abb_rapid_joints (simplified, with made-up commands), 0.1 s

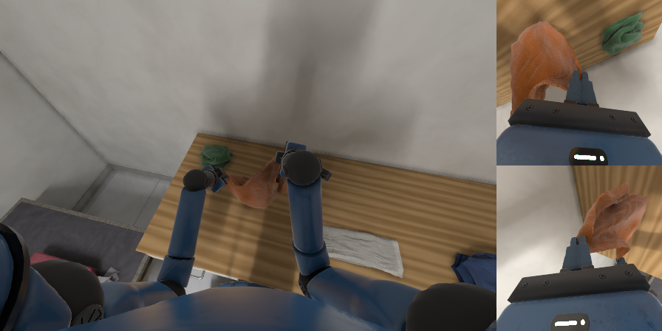R joints -23 10 139 -17 -106 -68, 509 -101 1248, 70 -1 -71, -70 18 -69, 3. L joints -6 -1 114 9 -75 -45, 544 131 1052, 58 -22 -78, 68 66 32, 4. Torso joints 842. Base. Head 3 54. Camera 103 4 1758, 58 3 -81, 5 -100 0
T_ROB_R: MoveAbsJ [-23.1,10.1,138.5,-17.0,-106.0,-67.7], v10, fine, tool0;
T_ROB_R: g_MoveTo 2.7;
T_ROB_L: MoveAbsJ [-6.1,-1.5,113.5,9.4,-74.8,-45.0], v10, fine, tool0;
T_ROB_L: g_MoveTo 3.7;
Set_torso [842.0];
Set_base [0.0,0.0,0.0];
Set_head [2.9,54.4];

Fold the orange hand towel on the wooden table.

T_ROB_R: MoveAbsJ [-19.9,8.0,140.1,-13.9,-106.4,-68.6], v150, fine, tool0;
T_ROB_R: g_MoveTo 1.6;
T_ROB_L: MoveAbsJ [-5.8,-0.7,115.8,10.0,-79.3,-52.3], v100, fine, tool0;
T_ROB_L: g_MoveTo 6.0;
Set_base [0.1,-0.2,0.0];
Set_head [2.8,54.4];
